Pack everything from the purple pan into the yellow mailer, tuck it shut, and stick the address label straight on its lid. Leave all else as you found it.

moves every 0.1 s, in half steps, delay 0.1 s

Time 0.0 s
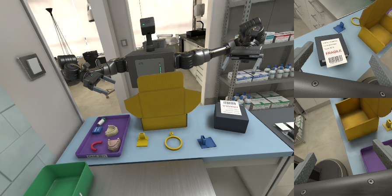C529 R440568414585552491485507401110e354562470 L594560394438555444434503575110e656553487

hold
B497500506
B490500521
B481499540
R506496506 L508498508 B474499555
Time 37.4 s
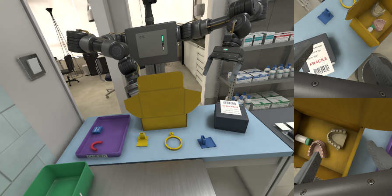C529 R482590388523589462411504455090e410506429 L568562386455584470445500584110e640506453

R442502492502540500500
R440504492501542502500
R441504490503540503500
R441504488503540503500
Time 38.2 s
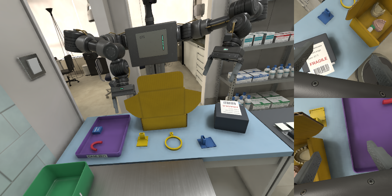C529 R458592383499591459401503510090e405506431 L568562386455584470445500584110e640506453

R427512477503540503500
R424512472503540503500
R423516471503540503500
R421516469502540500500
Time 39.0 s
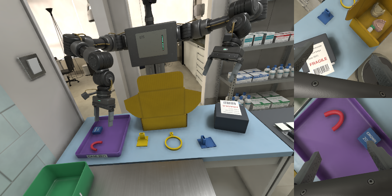C529 R430597373478592468418500557090e403511431 L568562386455584470445500584110e640506453

hold
hold
hold
R491510487
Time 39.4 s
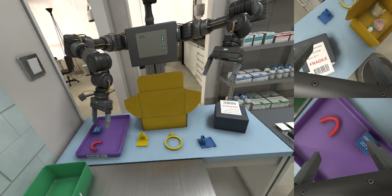C529 R428597372477592469419500559090e403511431 L568562386455584470445500584110e640506453

R482522473
R472534461
R472536461
R478536470
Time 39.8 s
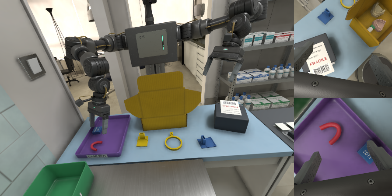C529 R424603366477592469419500559090e405515430 L568562386455584470445500584110e640506453

R488536483
R496534493
R499532498
R500526500
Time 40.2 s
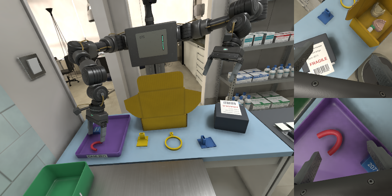C529 R422610363477592469419500559090e406520429 L568562386455584470445500584110e640506453

R501522502
R504512509e500500500
R508504518
R511498529
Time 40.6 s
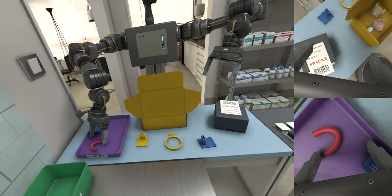C529 R423613365477592469419500559090e406521429 L568562386455584470445500584110e640506453

R516500537
R517498539
R519500542
R517500541
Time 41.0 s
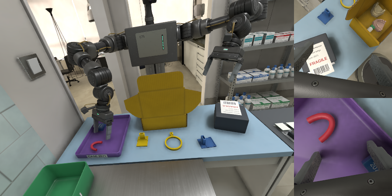C529 R426613372477592468419500559090e403520430 L568562386455584470445500584110e640506453

R517496539
R510472525
R504448517500498500467
R496438536496490501500
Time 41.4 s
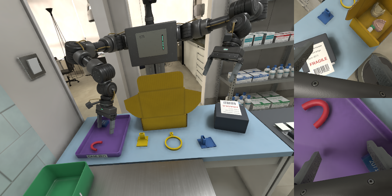C529 R429608378477592468419500558090e401517432 L568562386455584470445500584110e640506453

R492444568493482504500e452450530
R490456594490476508500e453438534
R491466599488476507500e460448532
R493474589490478506500e465466527
